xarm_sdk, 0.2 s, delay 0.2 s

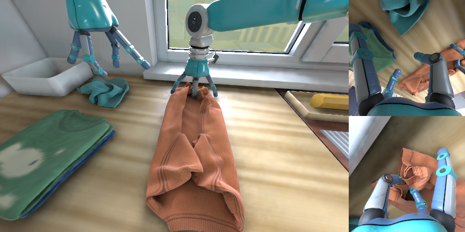R 561 -71 11, -1 1 -100, -99 11 1, 1, tips 0 -9 121, 79 0 121, 0 6 118, -79 0 120. L 460 156 144, 0 0 -100, 99 -14 0, 44, tips 0 29 123, 95 0 109, 0 -28 123, -93 0 111. Base. Head 0 42. Camera 161 0 258, 74 0 -67, 0 -100 0
right.set_servo_cartesian([560.6, -71.0, 10.8, 179.4, 0.3, -96.1])
right.set_gripper_position(8)
right.move_thumb(0.0, -9.0, 120.9)
right.move_index(79.1, 0.0, 120.6)
right.move_middle(0.0, 5.6, 118.4)
right.move_ring(-78.6, 0.0, 120.2)
left.set_servo_cartesian([460.5, 155.7, 144.4, -179.9, -0.1, 81.7])
left.set_gripper_position(295)
left.move_thumb(0.0, 28.7, 123.3)
left.move_index(95.3, 0.0, 109.4)
left.move_middle(0.0, -28.5, 123.3)
left.move_ring(-92.9, 0.0, 111.5)
base.move(0.0, 0.0, 0.0)
head.move(0.1, 42.0)

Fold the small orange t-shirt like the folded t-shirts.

right.set_servo_cartesian([556.0, -70.6, 7.5, 179.1, 0.3, -96.1])
right.set_gripper_position(0)
right.move_thumb(0.0, 16.1, 101.1)
right.move_index(77.0, 0.0, 120.4)
right.move_middle(0.0, -23.7, 90.8)
right.move_ring(-77.6, 0.0, 121.2)
left.set_servo_cartesian([460.7, 155.7, 144.3, -180.0, -0.1, 81.7])
left.move_thumb(0.0, 28.0, 123.3)
left.move_index(96.8, 0.0, 108.5)
left.move_middle(0.0, -28.1, 123.2)
left.move_ring(-96.3, 0.0, 108.2)
base.move(-0.3, 0.0, 0.0)
head.move(0.0, 42.1)
